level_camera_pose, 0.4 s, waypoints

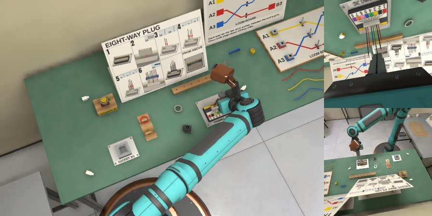R 238 1233 550, -26 73 63, -92 0 -39, 1. Camera 1392, 0 93 37, 100 0 0
R559808388474573563408500461001

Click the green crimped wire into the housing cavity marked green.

R560809388474573563408501461015
